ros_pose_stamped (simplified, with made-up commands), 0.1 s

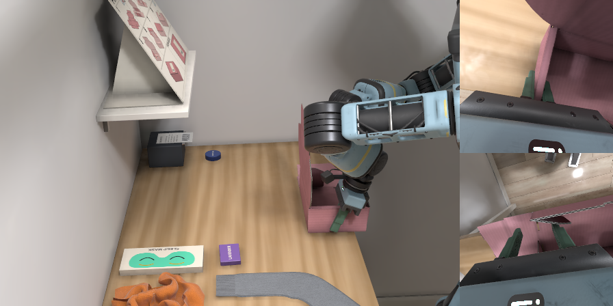R 391 -192 837, -1 0 -100, -37 93 0, 60. L 365 41 800, 35 14 -92, 35 -94 0, 8. Base. Camera 79 1449 1716, 34 -83 -44, -93 -35 -5
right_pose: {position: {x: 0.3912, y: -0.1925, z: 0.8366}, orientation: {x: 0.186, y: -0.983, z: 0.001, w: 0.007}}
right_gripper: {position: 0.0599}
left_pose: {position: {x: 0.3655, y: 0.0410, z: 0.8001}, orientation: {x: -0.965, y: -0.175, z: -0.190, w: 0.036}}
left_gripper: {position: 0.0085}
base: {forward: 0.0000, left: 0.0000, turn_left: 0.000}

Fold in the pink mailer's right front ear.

right_pose: {position: {x: 0.3840, y: -0.1901, z: 0.8354}, orientation: {x: 0.187, y: -0.982, z: -0.001, w: 0.003}}
right_gripper: {position: 0.0601}
left_pose: {position: {x: 0.3653, y: 0.0412, z: 0.7982}, orientation: {x: -0.965, y: -0.175, z: -0.193, w: 0.037}}
left_gripper: {position: 0.0000}
base: {forward: -0.0001, left: 0.0000, turn_left: 0.000}
